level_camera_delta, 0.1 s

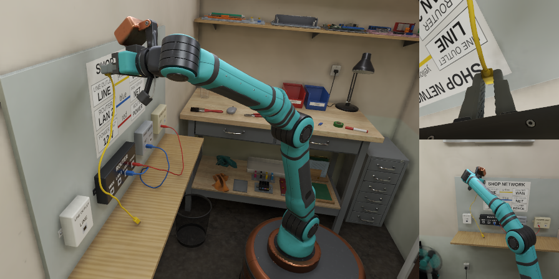R -244 195 756, -84 28 46, -53 -26 -81, 13. Camera 713, 3 44 90, 100 -7 0

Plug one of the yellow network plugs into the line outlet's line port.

R499529482492474495487
